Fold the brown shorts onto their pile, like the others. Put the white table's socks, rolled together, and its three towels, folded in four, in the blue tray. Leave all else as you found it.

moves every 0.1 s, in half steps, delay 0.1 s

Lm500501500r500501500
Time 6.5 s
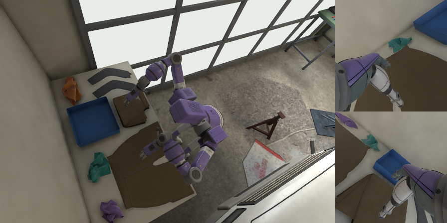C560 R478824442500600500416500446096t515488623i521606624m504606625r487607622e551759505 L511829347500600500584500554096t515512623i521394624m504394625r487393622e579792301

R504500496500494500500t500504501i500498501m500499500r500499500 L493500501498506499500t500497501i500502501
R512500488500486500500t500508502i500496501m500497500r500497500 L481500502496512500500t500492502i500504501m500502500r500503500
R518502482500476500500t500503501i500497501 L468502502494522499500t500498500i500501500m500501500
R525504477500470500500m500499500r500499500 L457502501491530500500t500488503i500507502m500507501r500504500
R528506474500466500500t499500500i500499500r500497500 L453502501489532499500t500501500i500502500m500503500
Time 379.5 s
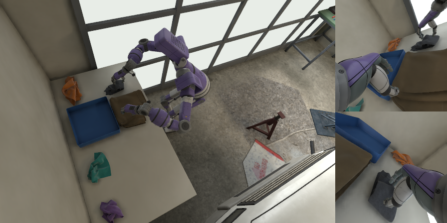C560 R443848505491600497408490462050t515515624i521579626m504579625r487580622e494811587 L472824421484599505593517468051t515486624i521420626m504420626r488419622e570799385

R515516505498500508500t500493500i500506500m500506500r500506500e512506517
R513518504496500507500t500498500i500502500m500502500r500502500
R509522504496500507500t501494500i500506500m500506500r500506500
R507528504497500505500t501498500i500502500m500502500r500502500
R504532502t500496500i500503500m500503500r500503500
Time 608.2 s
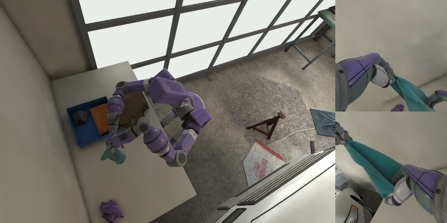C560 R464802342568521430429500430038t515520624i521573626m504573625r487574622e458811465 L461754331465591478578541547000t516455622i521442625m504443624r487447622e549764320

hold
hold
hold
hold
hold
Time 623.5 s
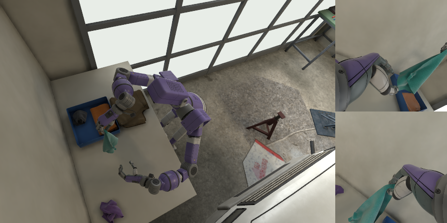C560 R447754354476593471425463445000t516544622i522555625m504554625r487551622e461751448 L477803318457525587590501544044t515483624i521424626m504424625r487423622e582820317

hold
hold
hold
hold
hold
hold
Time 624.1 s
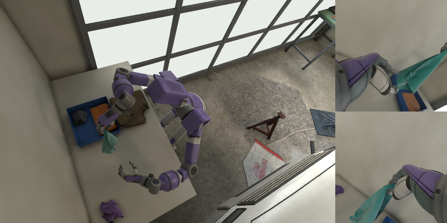C560 R447754354476593471425463445000t516544622i522555625m504554625r487551622e461751448 L477803318457525587590501544044t515483624i521424626m504424625r487423622e582820317

hold
hold
hold
hold
hold
L490494506498502499500t500499500
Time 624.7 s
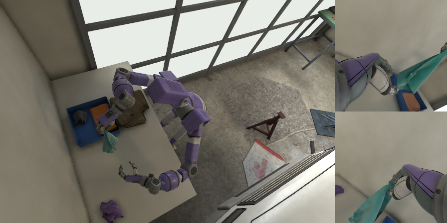C560 R447754354476593471425463445000t516544622i522555625m504554625r487551622e461751448 L477803318457525587590501544044t515483624i521424626m504424625r487423622e582820317

L479486514496502498500t500498500i500501500r500501500
L468478524493502496500t500499500m500501500
L461476530491502496500t500499500i500502500m500502500r500502500
L459478533491504496500t500495500i500503500
L459484538492504494500t500498500i500502500m500502500r500502500
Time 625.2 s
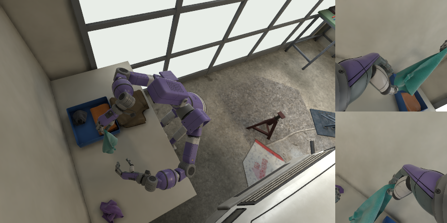C560 R447754354476593471425463445000t516544622i522555625m504554625r487551622e461751448 L471799322459529587591500542041t515481624i521425626m504425625r487424622e576817316

L464490542491502496500t500495499i500503499
L466494546491502496500t500501500i501500500
L471500546i500499500
L472506548e482498505
L474514548
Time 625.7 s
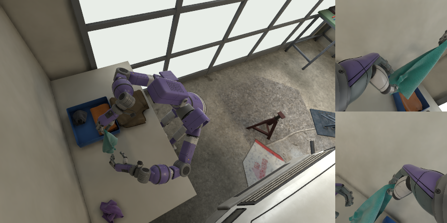C560 R447754354476593471425463445000t516544622i522555625m504554625r487551622e461751448 L462797333463537585592499540036t515478624i521427625m504427625r487426622e568814317

L478518545
L484518537
L489512526
L496506512
hold
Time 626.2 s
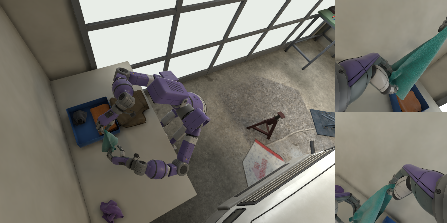C560 R447754354476593471425463445000t516544622i522555625m504554625r487551622e461751448 L457801343463537585592499540037t515479624i521427625m504427625r487426622e565816319

hold
hold
hold
hold
hold
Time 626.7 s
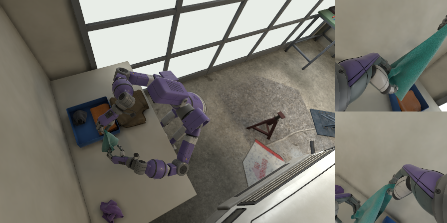C560 R447754354476593471425463445000t516544622i522555625m504554625r487551622e461751448 L457801344463537585592499540037t515479624i521427625m504427625r487426622e565816319

hold
hold
hold
hold
hold
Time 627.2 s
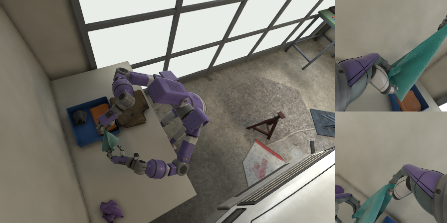C560 R447754354476593471425463445000t516544622i522555625m504554625r487551622e461751448 L457801344463537585592499540037t515479624i521427625m504427625r487426622e565816319

hold
hold
hold
hold
hold
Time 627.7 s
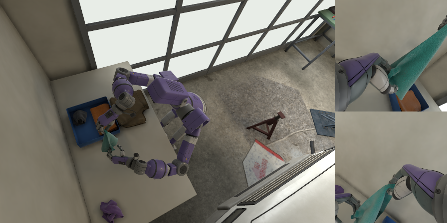C560 R447754354476593471425463445000t516544622i522555625m504554625r487551622e461751448 L457801344463537585592499540037t515479624i521427625m504427625r487426622e565816319

hold
Lt500499500r500501500
Lt500497500i500501500m500501500r500505500
Lt501489498i500506499m500503499r500505500
L498500499t500497500i500502500m500501500r500502500
Lt500491498i500505499m500503499r500503500
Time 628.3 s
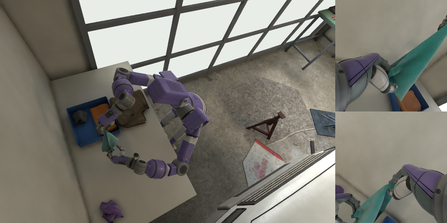C560 R447754354476593471425463445000t516544622i522555625m504554625r487551622e461751448 L457801344463537585592499540028t516473624i521430625m504429625r487431622e565816319

Lt499502501i500500501m500502501r500501500
Lt500499500i500501500m500500501r500503500
Lt501491498i500506499m500503500r500503500
Lt500499500i500501500m500501500r500501500
L497500501t500495499i500503500m500503499r500502500
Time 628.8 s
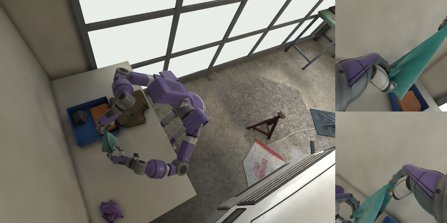C560 R447754354476593471425463445000t516544622i522555625m504554625r487551622e461751448 L457801344463537585592499540018t516466623i521435624m504432625r487434622e565816319

Lt499504502i500500501m500502500
L498500499t500501500i500501500m500501500r500503500
Lt501491497i500506498m500504499r500503500
Lt500502500i501500500m500501500r500501500
Lt500495499i500503500m500502500r500502500
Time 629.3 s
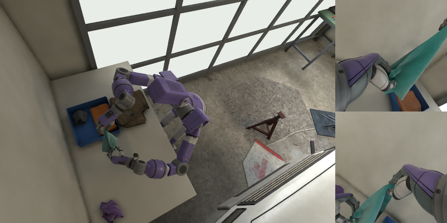C560 R447754354476593471425463445000t516544622i522555625m504554625r487551622e461751448 L456801343463537585592499540012t516463622i521438624m504435624r487438622e564816319

Lt501488496i500507498m500503499
Lt500504502i500500501m500502501r500499500
Lt499506503i500500501m500503501r500501500
Lt499509503i500497502m500501501r500502500
Lt500492498i500505499m500503499r500505500
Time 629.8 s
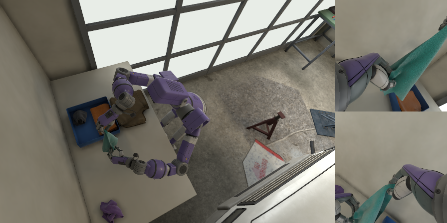C560 R447754354476593471425463445000t516544622i522555625m504554625r487551622e461751448 L456801343463537585592499540012t515466624i521439625m504438625r487439622e564816319

L498500499t500499500i500501500m500501500r500501500
Lt500494499i500503499m500502499r500504500
Lt501488496i499507498m500505499
Lt503478491i499512495m500507497
Li499511496m500506498r500502499
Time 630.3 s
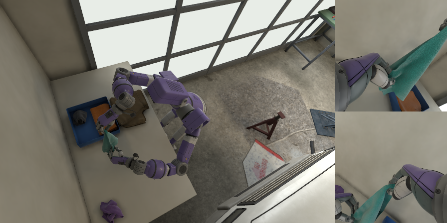C560 R447754354476593471425463445000t516544622i522555625m504554625r487551622e461751448 L456801343463537585592499540000t515457622i521444624m504443624r487444622e564816319

hold
L498500499t502484493m500504499r500502500
Li500512495
Lt503483492i500513495m500504498r500502500
L500500500498500499500
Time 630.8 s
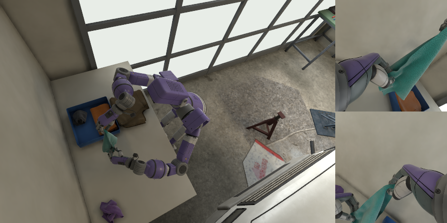C560 R447754354476593471425463445000t516544622i522555625m504554625r487551622e461751448 L456801343463537585592499540000t516455622i521444625m504446624r487447622e564816319

Lm501504499
hold
Lt502483492
hold
Lr500501500
